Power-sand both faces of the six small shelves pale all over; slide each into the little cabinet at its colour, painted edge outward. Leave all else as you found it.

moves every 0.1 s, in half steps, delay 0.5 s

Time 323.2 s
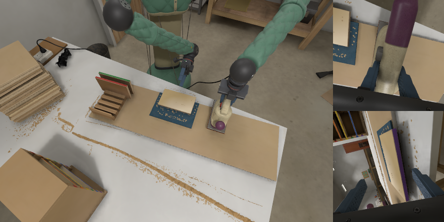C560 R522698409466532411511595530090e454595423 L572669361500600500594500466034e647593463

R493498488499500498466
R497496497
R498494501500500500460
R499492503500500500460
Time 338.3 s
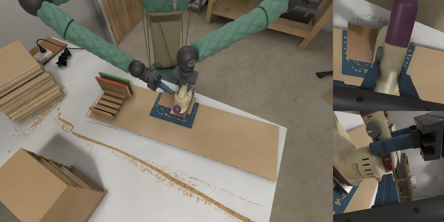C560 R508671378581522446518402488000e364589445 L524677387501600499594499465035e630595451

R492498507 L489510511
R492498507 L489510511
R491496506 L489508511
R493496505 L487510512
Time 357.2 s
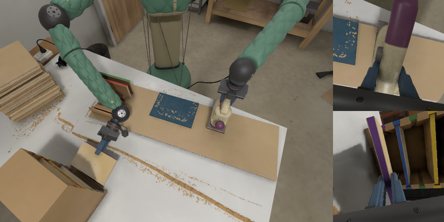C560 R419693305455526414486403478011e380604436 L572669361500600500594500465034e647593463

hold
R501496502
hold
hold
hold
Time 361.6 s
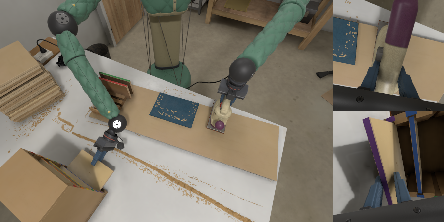C560 R415700296452536420481407469022e387610433 L572669361500600500594500465034e647593463

R493496492
R493496494
R493496494
R493494492
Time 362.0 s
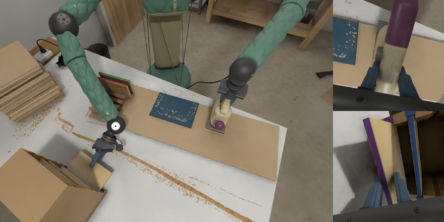C560 R414700294452536420481407469022e387610433 L572669361500600500594500465034e647593463

R493496492
R493496494
R493496494
R494496496
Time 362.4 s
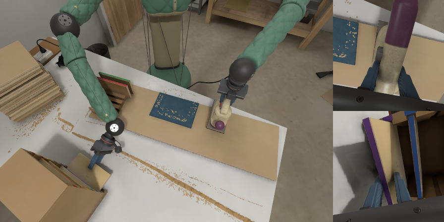C560 R413700292451536420481407469022e388611433 L572669361500600500594500465034e647593463

R496496500
hold
hold
hold
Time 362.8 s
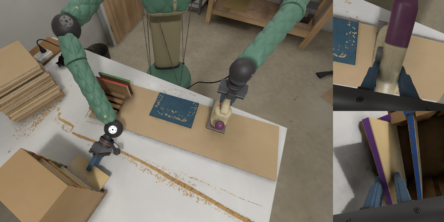C560 R411700290451536420481407469022e390612432 L572669361500600500594500465034e647593463

hold
hold
R498496505
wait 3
R493496494
R487496484
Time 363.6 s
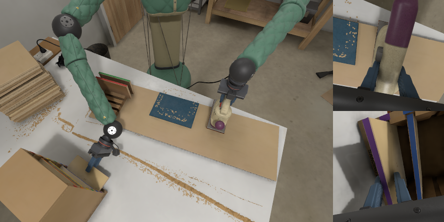C560 R411700289452536420481407469022e390612432 L572669361500600500594500465034e647593463

R480494471
R475494465
R473494461
R475494465
R480494471
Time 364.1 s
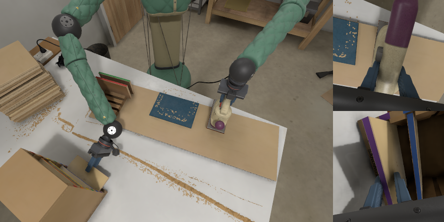C560 R410700288452536420481407469022e391613432 L572669361500600500594500465034e647593463

R485496480
R486494486
R490494491
R495494498
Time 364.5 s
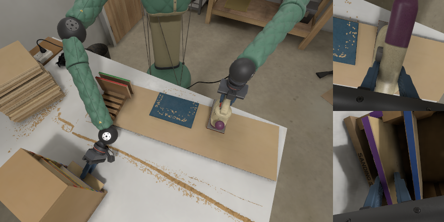C560 R405700280451536420481407469022e397617430 L572669361500600500594500465034e647593463

R496494502500500500504
hold
hold
hold
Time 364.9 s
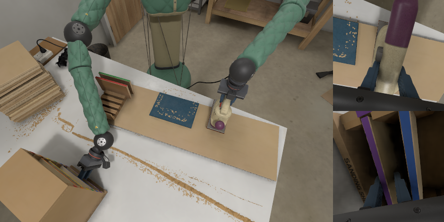C560 R402700275451536420481407469022e401620430 L572669361500600500594500465034e647593463

R500496506500500500503
hold
hold
hold
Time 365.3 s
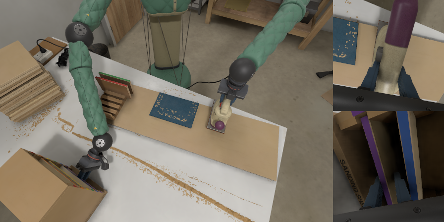C560 R401700274452536420481407469026e401620429 L572669361500600500594500465034e647593463

R507490517
R515482531
R523472547500502496500e493482499
R531464561500506489503
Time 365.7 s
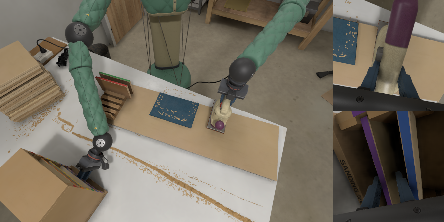C560 R401700274452536420481407469029e401620429 L572669361500600500594500465034e647593463

R539452581499516466500
R536446600501528444511
R521444617496540431500
R508448633492550426509
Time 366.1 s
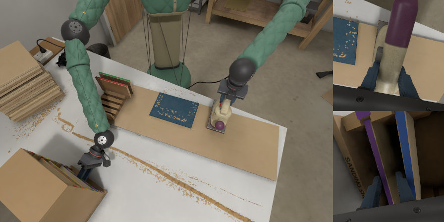C560 R404698279452537421480407469029e395614431 L572669361500600500594500465034e647593463

R500456638489554425500e411498553
R501458636488556427509e417500557
R501456640489558425500
R502456637489556425508
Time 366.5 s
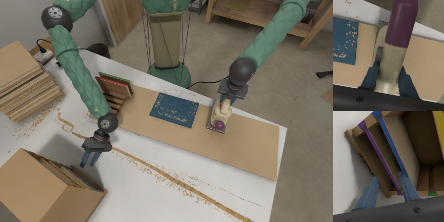C560 R412687299453552428444420478040e376603438 L572669361500600500594500465034e647593463

R502456637490558427500
R504454637491562430503e430510572
R500454638498570436500
R498454634506578446500
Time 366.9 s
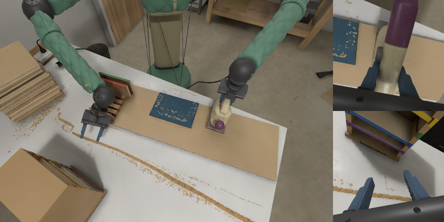C560 R412678328461570440409461514058e353601453 L572669361500600500594500465034e647593463

R496454635515586451500
R497454637522592454500e478498531
R496454635527592459500e478490531
R499452636529594460500e473494539
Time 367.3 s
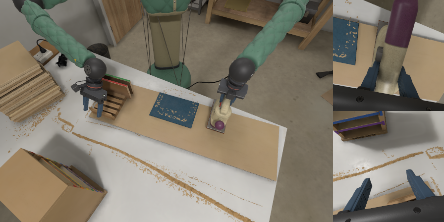C560 R413669357475583450418509556069e335603471 L571669362500600500594500465034e647594463

R500456623526584463500e475500540
R502458605523574467500e474498543
R501472577516554476500e482496531
R502480549511534485500e490498517
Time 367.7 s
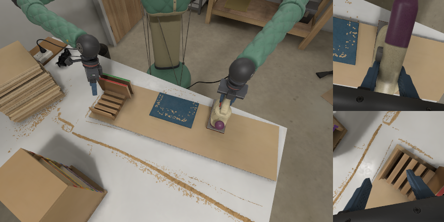C560 R412660385481595476474519595069e327601482 L571669361500600500594500465034e647594463

R505488522508516493500e501506497
R504494509e504508490
Re508504484
hold
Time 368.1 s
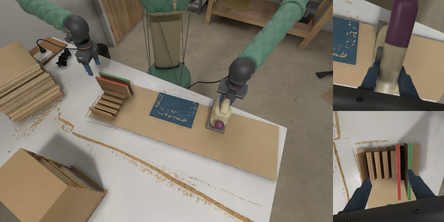C560 R411652406497600497527504596069e320600494 L571669361500600500594500465034e647594463

hold
hold
hold
hold
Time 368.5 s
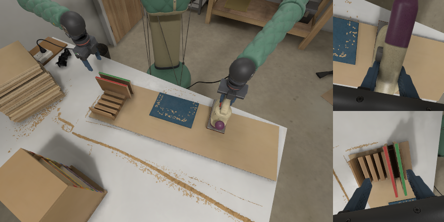C560 R412651409500600500534500594069e319600496 L572669361500600500594500465034e647594463

R505498502
hold
hold
hold
R507508501498500501494
